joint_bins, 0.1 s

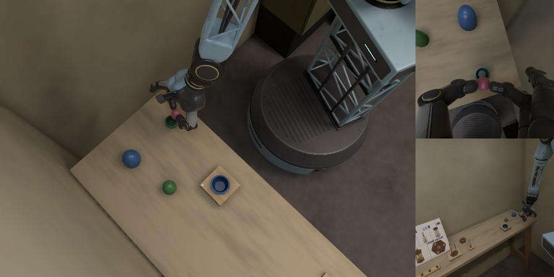R joints -5 39 0 124 37 -7 54, 689 27 919, 38 -4 -92, 4 -100 6, 20, tips 0 -26 159, 30 94 176, 0 18 161, -30 94 176. Torso joints 603. Camera 756 431 1909, -12 -28 -95, -92 40 0

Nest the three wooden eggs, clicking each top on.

127 130 126 125 129 130 128 10 128 128 128 128 128 128 128 128 128 128 128 128 128
